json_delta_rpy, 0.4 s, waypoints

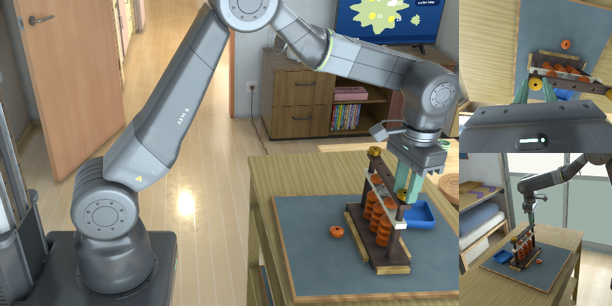R 643 57 1008, 0 0 -100, -30 95 0, 28. Base. Camera 285 -685 1534, 1 86 -51, 100 -1 0

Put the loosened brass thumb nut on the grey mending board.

{"arm": {"position": {"x": -0.1, "y": -0.2, "z": 0.4}, "rotation": {"roll": -0.2, "pitch": -0.3, "yaw": 51.3}, "grip": 0.20}, "base": {"forward": -0.2, "left": 0.0, "turn_left": 0.0}}
